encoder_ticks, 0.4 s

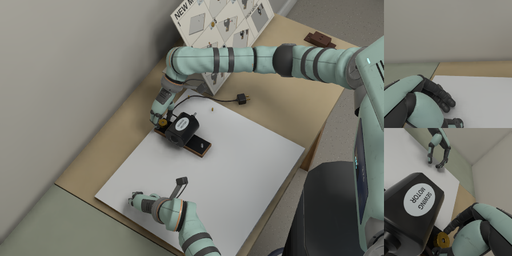R joints 39 44 -18 72 96 -78 -23, 572 -305 47, 0 1 -100, 63 77 0, 15, tips 14 21 104, 13 60 106, 6 37 64. L joints 58 20 -63 71 32 -42 105, 586 -68 33, 6 -62 -78, -100 -8 -2, 20, tips 12 -23 104, 17 -55 105, 3 -56 105. Torso joints 223. Base. Camera 393 618 1336, 6 -58 -82, -99 -10 0
2492,2550,1849,2862,3144,1161,1789,15,14,21,104,13,60,106,6,37,64,2711,2275,1334,2858,2409,1574,3245,20,12,-23,104,17,-55,105,3,-56,105,223,0,0,2048

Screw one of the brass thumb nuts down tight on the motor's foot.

2496,2548,1848,2855,3144,1160,1787,4,-1,29,104,26,52,105,6,37,64,2713,2266,1325,2830,2418,1590,3235,30,12,-23,104,17,-55,105,-2,-75,110,222,0,0,2048
